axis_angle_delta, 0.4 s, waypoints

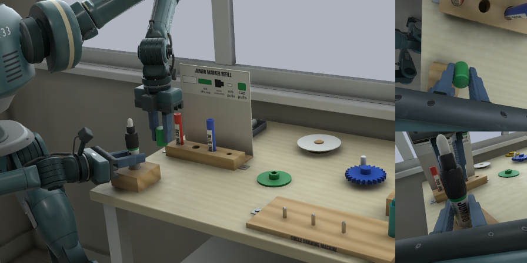R 346 252 828, 5 99 -9, 100 -5 1, 25. L 344 326 856, 0 -1 -100, 94 35 0, 26. Base. Camera 1626 -399 1433, -78 51 -36, 56 82 -7

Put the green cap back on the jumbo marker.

right position: 0.0 0.0 0.0; gripper: 0.0
left position: -0.1 -4.1 8.5; rotation: 0.08 0.72 -0.69 0.8; gripper: 0.0
